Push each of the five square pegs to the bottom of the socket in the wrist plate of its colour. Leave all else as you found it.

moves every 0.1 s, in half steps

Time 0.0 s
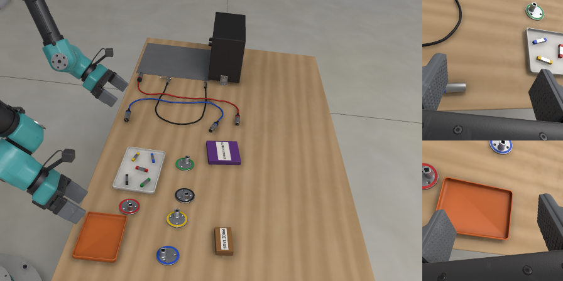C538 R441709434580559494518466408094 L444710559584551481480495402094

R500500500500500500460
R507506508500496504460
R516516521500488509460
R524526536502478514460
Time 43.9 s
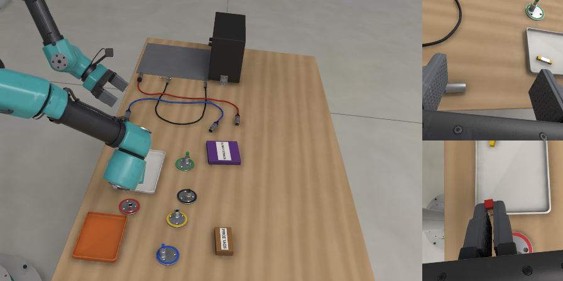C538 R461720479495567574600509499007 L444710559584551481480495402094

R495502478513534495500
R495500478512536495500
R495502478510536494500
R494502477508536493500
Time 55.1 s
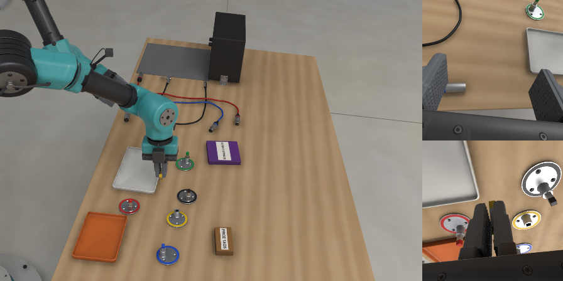C538 R486724483507599485600492498007 L444710559584551481480495402094

R532510449460492505500
R530510448462492506500
R530510448462490506500
R530508448462490504500
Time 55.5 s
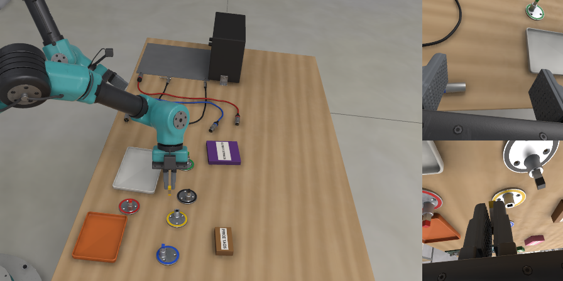C538 R492726472506591459600496506007 L444710559584551481480495402094

R528506451465492503500
R524506456471494504500
R517504470481496502500
R511502483491498500500
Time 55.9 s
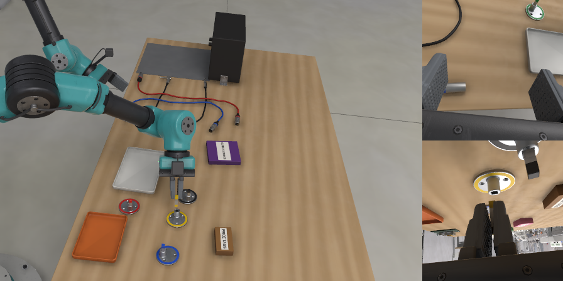C538 R497727464506582444600500510007 L444710559584551481480495402094

R506500492
hold
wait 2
R500502500
R500508500
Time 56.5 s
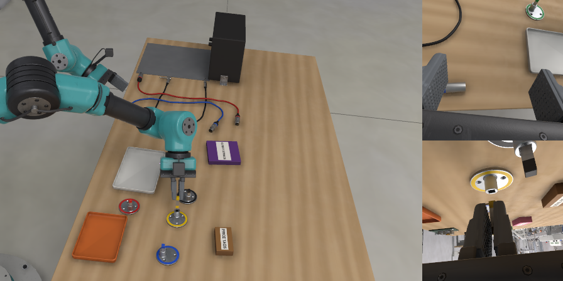C538 R497727463506582443600500510007 L444710559584551481480495402094

R500512500
R500512500
R500510500
R500510500
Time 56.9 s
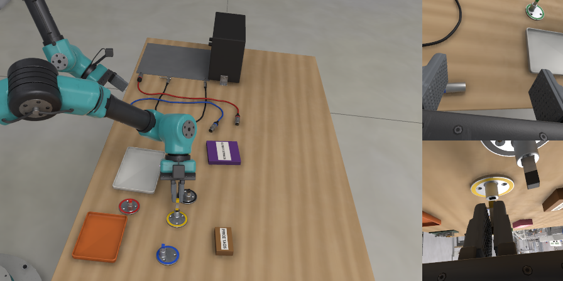C538 R497729463506582443600500510007 L444710559584551481480495402094

R500512500
R500512500
R500512500
R500510500
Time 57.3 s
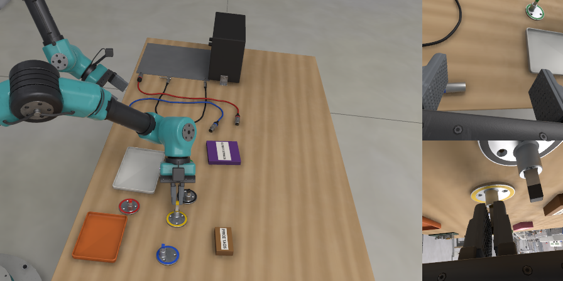C538 R497732463506582443600500510007 L444710559584551481480495402094

R500512500
R500516500
R500516500
R500512500
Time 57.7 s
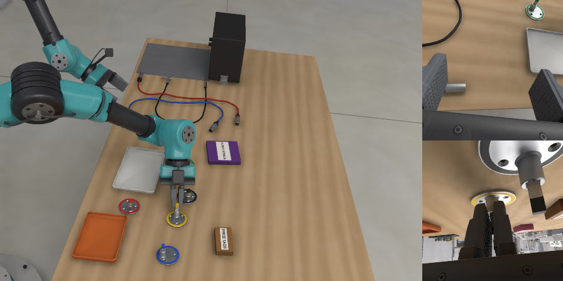C538 R497734463506582443600500510007 L444710559584551481480495402094

R500516500
R500518500
R500520500
R500500500500500500500
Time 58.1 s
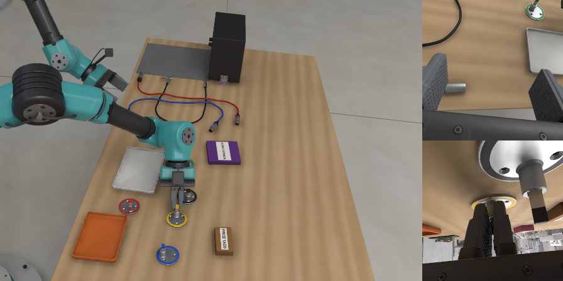C538 R497735463506581442600499509007 L444710559584551481480495402094

R500500500502500501500
hold
hold
hold
hold
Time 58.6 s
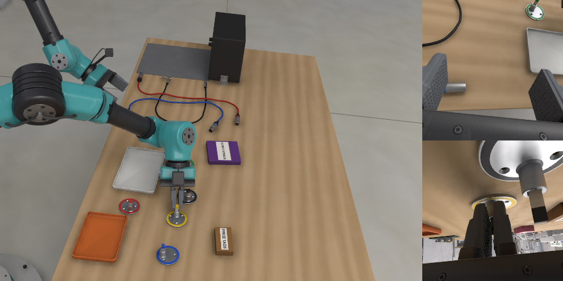C538 R497735463506582443600500509007 L444710559584551481480495402094

R500500500500498500513
hold
hold
hold
